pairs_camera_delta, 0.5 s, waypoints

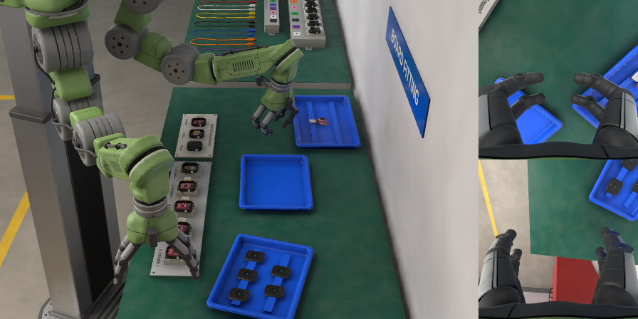R -159 213 1298, 0 83 55, 99 -7 10, 126, tips 18 -74 147, 18 74 147, -18 74 147, -18 -74 147. L 99 -93 1983, -11 73 67, 75 -38 54, 40, tips 18 28 131, 18 -28 130, -18 -28 131, -18 28 131. Base. Camera 1883, 0 -83 -55

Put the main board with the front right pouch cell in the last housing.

R: position x=+0 y=+0 z=+0 rotation rx=+0.0 ry=-0.1 rz=+0.0 index index_x=+0 index_y=+0 index_z=+0 middle middle_x=+0 middle_y=+0 middle_z=+0 ring ring_x=+0 ring_y=+0 ring_z=+0 | L: position x=+82 y=-46 z=+68 rotation rx=+2.2 ry=-38.6 rz=-22.3 grip=+1 thumb thumb_x=+0 thumb_y=+0 thumb_z=+0 index index_x=+0 index_y=+0 index_z=+0 middle middle_x=+0 middle_y=+0 middle_z=+0 ring ring_x=+0 ring_y=+0 ring_z=+0 | base forward=+0 left=+0 turn_left=+0.0
